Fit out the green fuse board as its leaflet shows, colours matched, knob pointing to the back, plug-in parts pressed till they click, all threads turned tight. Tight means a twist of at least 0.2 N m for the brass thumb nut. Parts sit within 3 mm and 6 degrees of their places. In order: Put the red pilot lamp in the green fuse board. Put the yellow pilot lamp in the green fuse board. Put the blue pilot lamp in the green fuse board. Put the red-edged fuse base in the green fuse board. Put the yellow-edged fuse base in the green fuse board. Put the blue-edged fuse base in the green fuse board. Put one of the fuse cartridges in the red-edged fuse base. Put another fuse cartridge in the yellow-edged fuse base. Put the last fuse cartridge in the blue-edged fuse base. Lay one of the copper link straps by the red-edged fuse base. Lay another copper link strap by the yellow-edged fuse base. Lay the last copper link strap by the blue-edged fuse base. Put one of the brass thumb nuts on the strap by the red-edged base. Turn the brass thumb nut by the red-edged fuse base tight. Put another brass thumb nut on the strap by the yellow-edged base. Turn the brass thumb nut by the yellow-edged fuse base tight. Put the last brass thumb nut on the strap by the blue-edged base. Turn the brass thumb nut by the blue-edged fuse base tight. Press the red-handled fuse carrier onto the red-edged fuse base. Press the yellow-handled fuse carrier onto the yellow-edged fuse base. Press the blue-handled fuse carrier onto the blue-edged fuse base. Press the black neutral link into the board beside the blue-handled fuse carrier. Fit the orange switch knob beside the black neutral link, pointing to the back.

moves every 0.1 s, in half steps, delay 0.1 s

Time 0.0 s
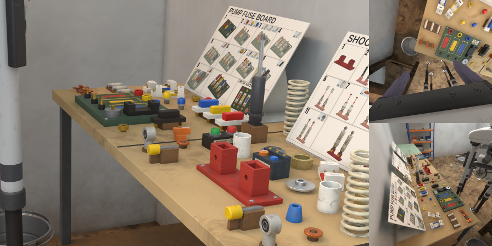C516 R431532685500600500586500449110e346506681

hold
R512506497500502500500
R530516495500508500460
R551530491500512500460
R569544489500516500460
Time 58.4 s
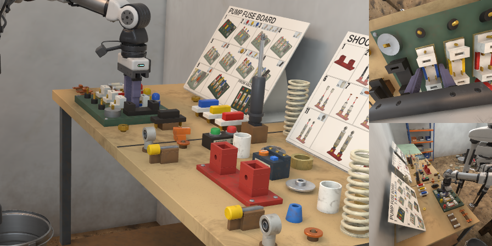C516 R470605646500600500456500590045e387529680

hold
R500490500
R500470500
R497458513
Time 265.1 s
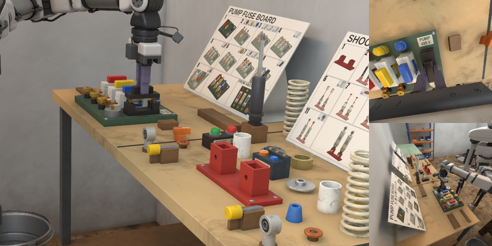C516 R478594632499600500544500410017e402544681

R500514500
R500514500
R500516500
R500520500
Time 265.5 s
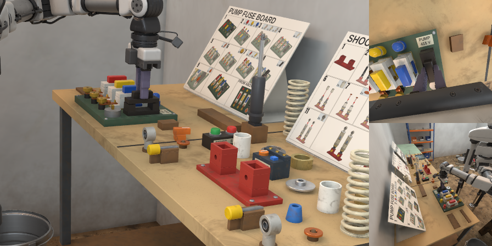C516 R478596632499600500544500410017e402545681

R500526500
R502532502
hold
hold
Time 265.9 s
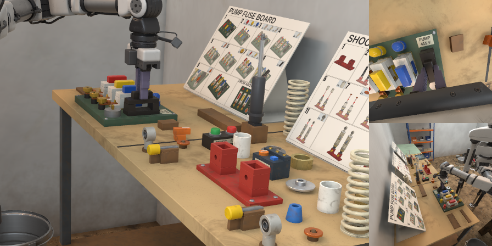C516 R478597632500600500544500410018e402546681

hold
R502518500
R502506500
R502502500
R502498500
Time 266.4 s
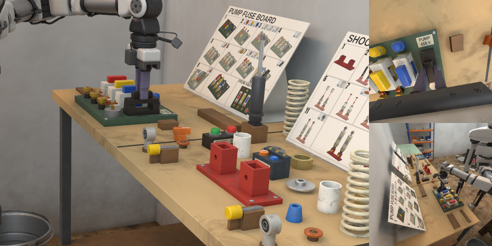C516 R478597632500600500544500410017e402545681

hold
R502496500
hold
hold
R502498500498500502510
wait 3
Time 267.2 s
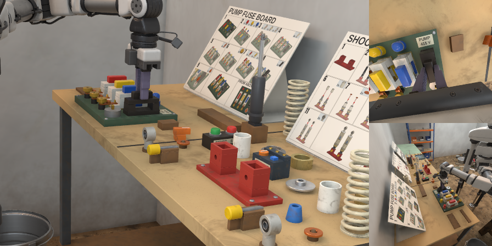C516 R478597632500600500545500410027e402545681

R500486500
R500466500
R509458486500504500500
R524466462500510500500
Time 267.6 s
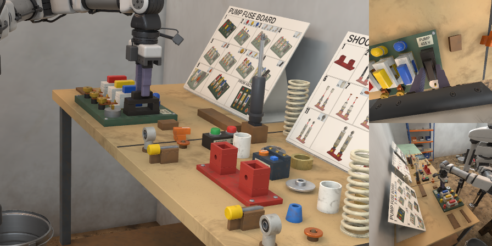C516 R478593632499600499544500410027e402543681

R543482435500514500497
R556500418502516498500
R560514411502518498500
R562524410500518498500
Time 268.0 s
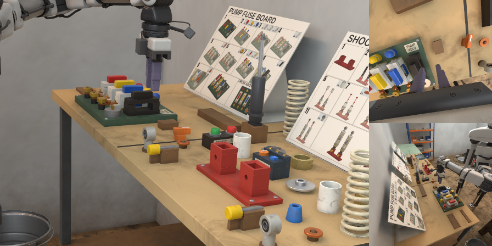C516 R488589617500600500534500406024e422540674

R559532413500518498500
R552538421500518498500
R543538435500514498500
R532534452500508498500
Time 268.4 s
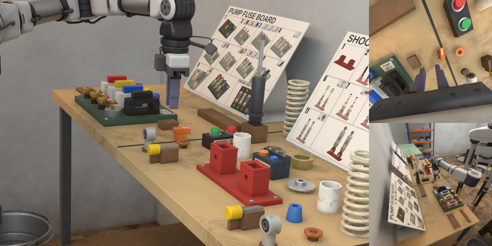C516 R499595601500600501523500403024e436542666

R520526471
R508518488498502500500
R502510500
hold
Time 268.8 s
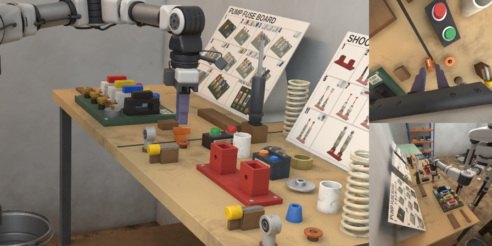C516 R504601594500600500519500402024e443545661

hold
hold
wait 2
R496512501
R494524501500498500500
